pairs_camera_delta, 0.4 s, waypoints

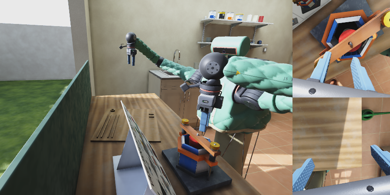R -131 -294 1381, -3 95 32, -38 -31 87, 110. L 208 99 573, -3 95 32, 51 -26 82, 40. Camera 1344, 3 -95 -32

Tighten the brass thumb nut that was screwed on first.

R: position x=+0 y=+0 z=+1 rotation rx=+0.0 ry=+0.0 rz=+0.1 | L: position x=-20 y=-14 z=+54 rotation rx=+0.9 ry=-23.7 rz=-7.8
